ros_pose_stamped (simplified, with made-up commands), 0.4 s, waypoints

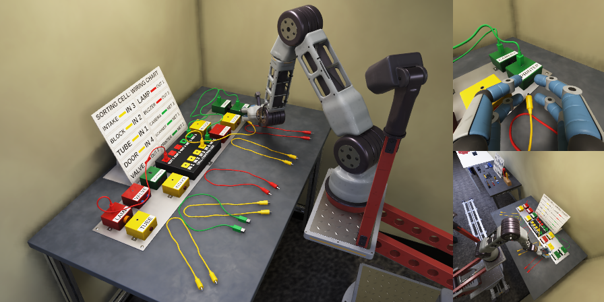R 806 -326 61, 63 -64 -43, -71 -70 0, 19, tips 18 -17 147, 18 17 146, -18 18 147, -18 -17 147. Base. Camera 270 1028 930, 35 -72 -60, -91 -42 -2
pose: {position: {x: 0.8062, y: -0.3262, z: 0.0610}, orientation: {x: 0.781, y: -0.326, z: 0.491, w: 0.206}}
gripper: {position: 0.0189}
thumb: {thumb_x: 0.0184, thumb_y: -0.0175, thumb_z: 0.1468}
index: {index_x: 0.0184, index_y: 0.0174, index_z: 0.1464}
middle: {middle_x: -0.0184, middle_y: 0.0177, middle_z: 0.1467}
ring: {ring_x: -0.0184, ring_y: -0.0175, ring_z: 0.1466}
base: {forward: 0.0000, left: 0.0000, turn_left: 0.000}

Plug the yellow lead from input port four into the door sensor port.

pose: {position: {x: 0.8031, y: -0.3253, z: 0.0263}, orientation: {x: 0.773, y: -0.340, z: 0.489, w: 0.217}}
gripper: {position: 0.0188}
thumb: {thumb_x: 0.0184, thumb_y: -0.0167, thumb_z: 0.1463}
middle: {middle_x: -0.0184, middle_y: 0.0175, middle_z: 0.1470}
ring: {ring_x: -0.0184, ring_y: -0.0173, ring_z: 0.1470}
base: {forward: 0.0000, left: 0.0001, turn_left: 0.000}
